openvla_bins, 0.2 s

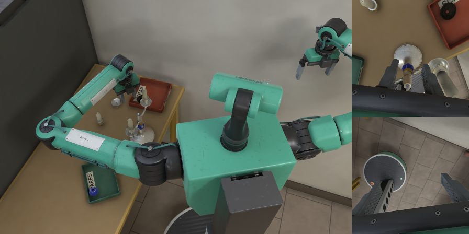R 531 -167 1326, 1 59 80, 98 -15 10, 110. L -211 -85 1534, 1 57 82, 85 -43 29, 43. Base. Camera 2207, -1 -59 -81

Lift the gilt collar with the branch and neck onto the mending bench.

128 128 128 128 128 128 255 148 149 109 128 153 164 99 128 128 128
